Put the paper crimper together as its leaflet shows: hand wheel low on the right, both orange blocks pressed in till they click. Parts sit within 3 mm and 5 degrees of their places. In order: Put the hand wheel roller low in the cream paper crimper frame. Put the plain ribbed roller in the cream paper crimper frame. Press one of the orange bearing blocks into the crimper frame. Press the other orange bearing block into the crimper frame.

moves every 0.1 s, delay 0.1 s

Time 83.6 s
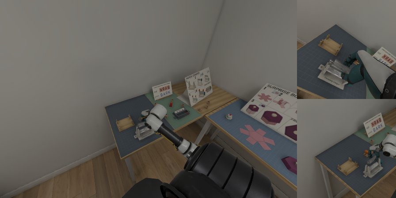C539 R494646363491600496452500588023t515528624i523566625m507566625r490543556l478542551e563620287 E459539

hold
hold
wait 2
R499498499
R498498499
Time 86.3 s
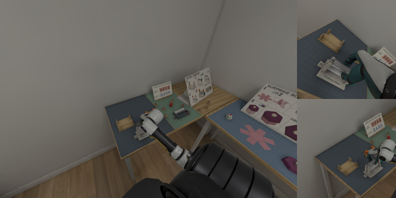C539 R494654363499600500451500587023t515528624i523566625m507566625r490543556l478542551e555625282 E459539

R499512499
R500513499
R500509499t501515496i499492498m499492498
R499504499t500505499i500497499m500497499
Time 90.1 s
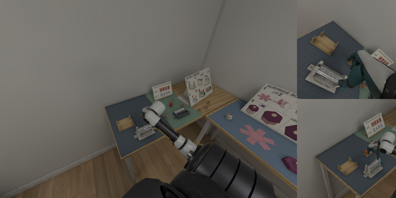C539 R497647374500600500451500587043t515507624i515586625m506544574r490540566l478540559e559620292 E459539

R517499547t500507500i500495500m500500499r500500499
R517499548t500502500i500496500m500499500r499500500
R517499548t500503500r500500501
R517500548i500496500r500500501
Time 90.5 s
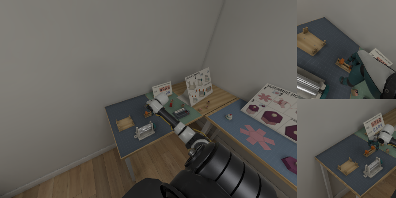C539 R505647394499600499451500587031t515515624i515578625m506543574r490540566l478540559e559613304 E459539

R516504545t501511499i501489499m500500498r500501498l501500498
R515512541501500499500t500504500i500496500m500501500r500500499l501499500
R511519531t500499500i500503500
R505522516r500500501
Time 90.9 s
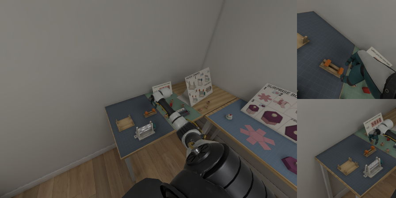C539 R512651413500600499451501587022t515521624i516571625m506543573r490540565l479539559e549607315 E459539

R501519505
R500511500
R500504499
hold
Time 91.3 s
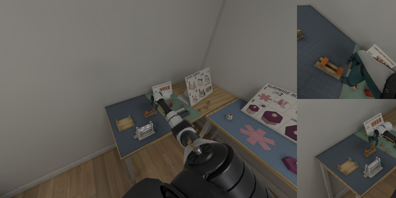C539 R513658416500600500451500587029t515517624i515577625m506544574r490540566l479539559e543606317 E459539

hold
R499498498
hold
R499500498
R500505499
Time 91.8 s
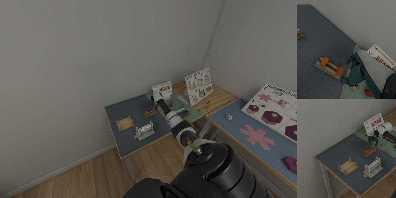C539 R513659416500600500451500587029t515517624i515577625m506544574r490540566l479539559e542606317 E459539

R500510500
R500513500
R499512499t500505500i500497500
R499510498t501518497i501484497m500500498r500500498l500501499
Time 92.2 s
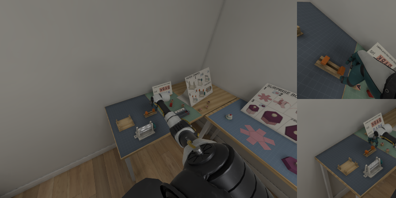C539 R513663417500600500451500587029t515517624i515577625m506544574r490540566l479539559e540606318 E459539

R500506498t500507499i500494499m500499500r500500499l500501500
Rt502518496i502482496m500500498r500500498l500501498
R500499498t500493501i499505501m500500501r500500501l500500501
Rt500501500i500499500
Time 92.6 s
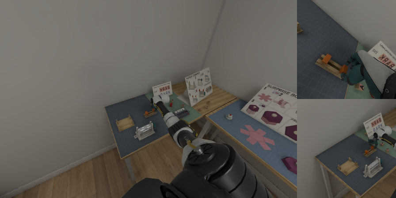C539 R512667416500600500451500587014t515527623i516568624m506543573r490540565l479540559e538606318 E459539

Rt501519495i502482495m500500499r500500499l500500499
Rt504538485i505464485m500500497r500500497
Rt505540481i506462481l501500497
Rt505541480i506461480m500500497r500500497l501501498
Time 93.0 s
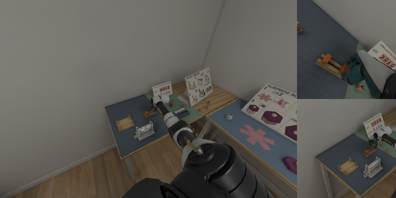C539 R512667416500600500451500587013t515528623i516566624m506543572r490540564l478540558e538606318 E459539

Rm500500497r500500497l501501498
Rm500500497l500500498
Rt506540480m500500497r500500497l500500498
hold
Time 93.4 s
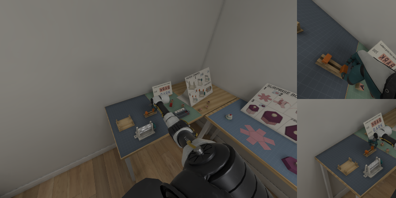C539 R512667416500600500451500587012t515529623i516567624m506544568r490540561l479540555e538606318 E459539

R500497499m500500497r500501497l500501498
R500491499
R500483499
R500470499501500500500m500501498r500501499l500501498
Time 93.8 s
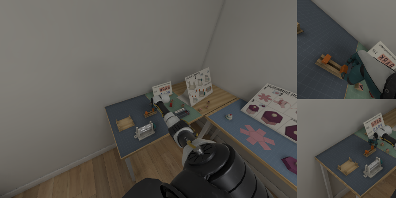C539 R513665416500600500451500587012t515529623i516567624m506544564r490541557l478541552e539606318 E459539

R500460497
R499452494
R498451489r499501499
R497458476
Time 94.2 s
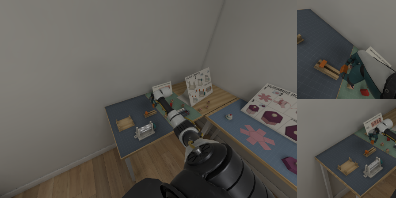C539 R512648415500600501451499587012t515529623i516567624m506545563r490542556l478542551e545605317 E459539

R495472461
R493484452
R492493448
R491497447
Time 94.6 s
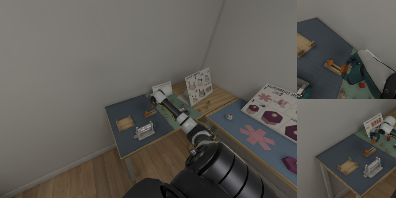C539 R510638399500600501451499587012t515529623i516567624m506545563r490542556l478542551e560605311 E459539

R491498447
R492501449
R492504453
R493509465
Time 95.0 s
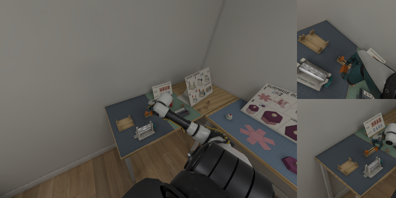C539 R507638378500600501451499587012t515529623i516567624m506545563r490542556l478542551e574604302 E459539

R495513477
R497512488499501500500
R498507496t507540480r500501500
R499503499499500500500
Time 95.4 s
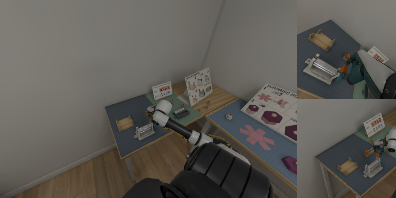C539 R505643370500600501452499588012t515529623i516567624m506545563r490542556l478542551e576608295 E459539

R499501500
hold
hold
hold
R500499499501500500500
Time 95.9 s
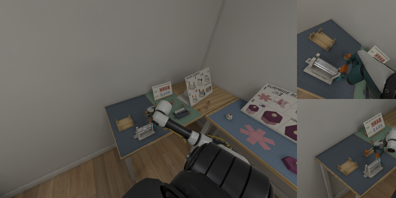C539 R505644370500600500452500588012t516529623i516567624m506545563r490543556l478542551e576609294 E459539

R501501499502500501500
R500503499502500502500
R500504499
R499504499
